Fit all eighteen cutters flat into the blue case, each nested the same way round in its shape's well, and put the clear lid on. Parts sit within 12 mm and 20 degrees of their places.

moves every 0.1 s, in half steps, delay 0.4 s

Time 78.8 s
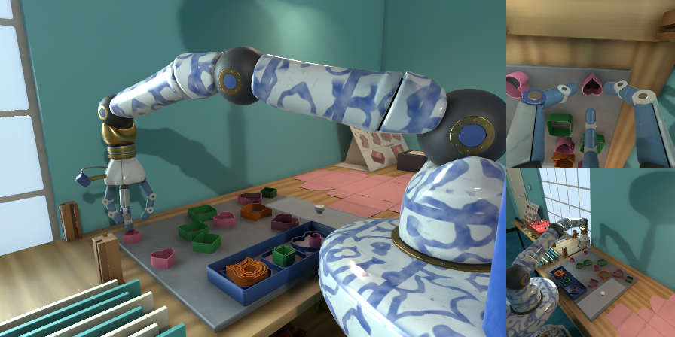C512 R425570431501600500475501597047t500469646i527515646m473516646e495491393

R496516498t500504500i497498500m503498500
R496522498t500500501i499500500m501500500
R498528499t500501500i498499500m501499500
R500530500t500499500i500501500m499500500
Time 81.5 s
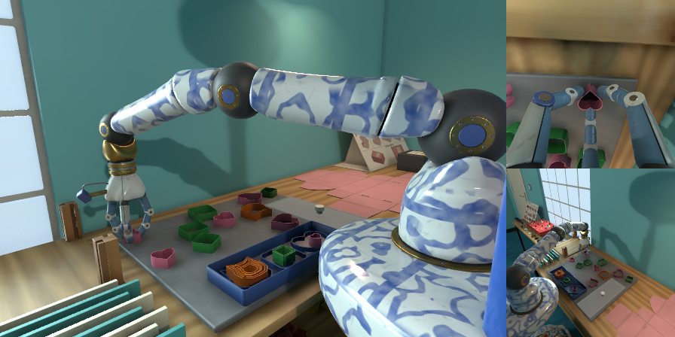C512 R424579430500600500475500597025t500480646i517509646m480511646e494497394

R514446498500496500500
R529450497500488500500
R564464490500474500500
R598478485500460500500i494497497m507497497
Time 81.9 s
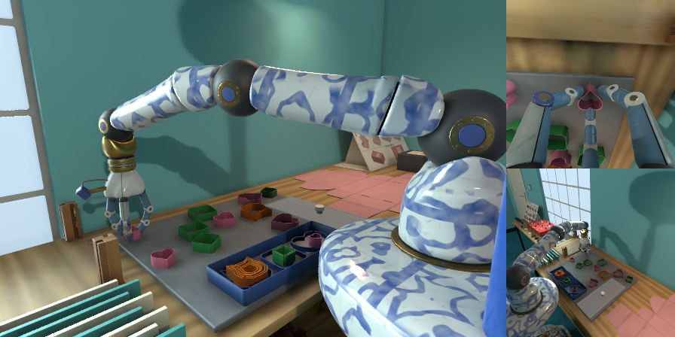C512 R424576430500600500475500597026t500480646i517510646m480511646e494496394

R619484483500452500500t500505498i493496497m508496497e561380477
R625488483501450498500t500506497i492496496m509496496
R626490482499450497500
R625492483499450497500t500506498
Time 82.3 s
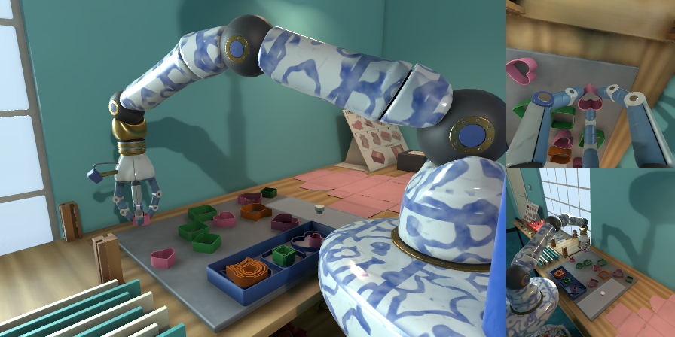C512 R433567429499600500462500593026t500480646i517510646m480511646e499480391

R625496483499450497500t500505498
R625498483499450497500
R625500483499448497500
R625502483499448497500
